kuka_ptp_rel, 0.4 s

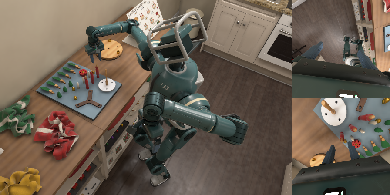R joints 132 98 -119 116 -89 104 -80, 317 -459 187, -1 1 -100, 98 18 -1, 40. L joints -6 133 38 99 -41 105 -147, 333 303 449, 0 0 -100, 0 -100 0, 110. Torso joints 430. Base. Camera 581 668 1232, -32 -54 -78, -90 43 8

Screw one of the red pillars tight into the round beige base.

R: PTP_REL {A1 -0.46, A2 0.38, A3 -0.36, A4 -0.05, A5 -0.43, A6 -0.67, A7 -0.26}
L: PTP_REL {A1 0.03, A2 0.05, A3 0.02, A4 0.02, A5 0.05, A6 0.00, A7 0.05}
